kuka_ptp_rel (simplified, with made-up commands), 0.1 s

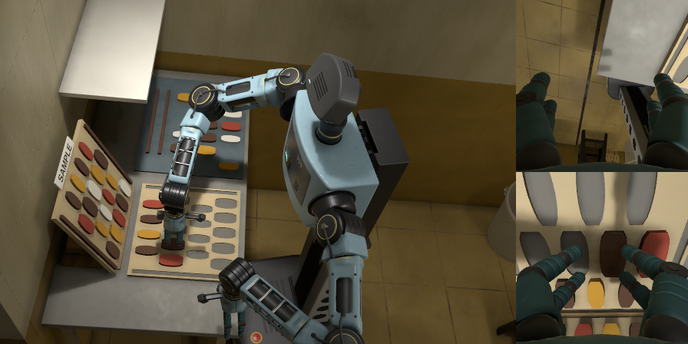R joints 62 22 -93 87 63 -76 -8, 435 -48 55, 1 0 -100, 22 98 0, 42, tips 19 -29 131, 19 29 131, -19 29 131, -19 -29 131. L joints 35 80 -55 136 -110 83 -35, 322 272 171, 0 0 -100, 0 -100 0, 112, tips 19 66 131, 19 -66 131, -19 -66 131, -19 66 131. Torso joints 800. Base. Camera 524 830 1628, -20 -55 -81, -97 20 11

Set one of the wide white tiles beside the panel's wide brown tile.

R: PTP_REL {A1 0.10, A2 4.76, A3 -0.91, A4 4.83, A5 -0.51, A6 0.68, A7 0.45}
R: GRIP(43.4)
R: SET_index({index_x 0.0, index_y 1.0, index_z 0.0})
L: PTP_REL {A1 0.05, A2 0.06, A3 0.06, A4 0.04, A5 0.11, A6 0.03, A7 -0.02}
